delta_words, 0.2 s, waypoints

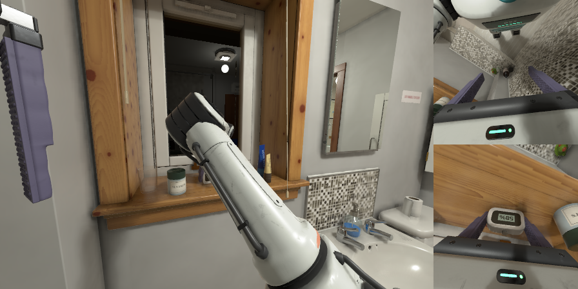R -30 242 665, -22 87 43, -89 -1 -45, 93. L -184 48 54, 0 100 0, -48 0 -88, 128. Camera 266, 0 13 99, 100 0 0

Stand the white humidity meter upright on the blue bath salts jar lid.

R close 10
